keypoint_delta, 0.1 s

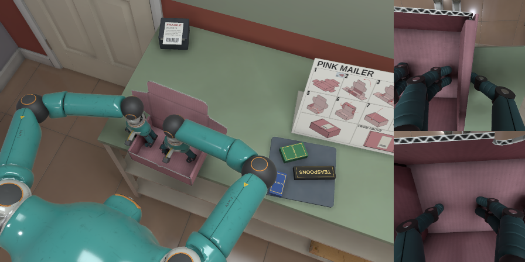R -90 1213 499, 0 100 0, -91 0 42, 60, tips 0 -38 145, 12 39 146, -12 38 146. L -225 1204 561, -2 100 1, -91 -2 42, 30, tips 0 25 145, 12 -22 146, -12 -22 146. Base. Camera 1232, -2 90 44, 100 2 0

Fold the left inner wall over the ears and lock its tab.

R502512499497500499505502496t500501500i500499500m500499501 L500470502504500498496500502t500498500i500500500m500501500 B500500500
